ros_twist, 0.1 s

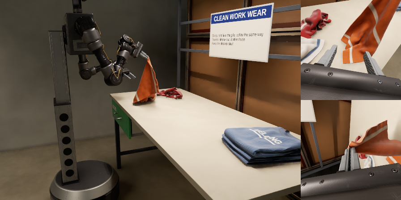R 517 -144 1210, 82 3 -58, -55 -28 -79, 3. L 474 114 1013, 55 -66 -51, -77 -64 0, 70. Base. Camera -133 -1889 1340, 35 90 -24, 93 -37 -1

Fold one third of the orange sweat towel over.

right_twist: {linear: {x: 0.021, y: -0.018, z: 0.132}, angular: {x: 0.42, y: -0.29, z: -0.33}}
right_gripper: {position: 0.000}
left_twist: {linear: {x: -0.010, y: -0.029, z: -0.004}, angular: {x: -0.14, y: -0.08, z: -0.25}}
left_gripper: {position: 0.070}
cmd_vel: {linear: {x: 0.000, y: 0.000}, angular: {z: 0.00}}
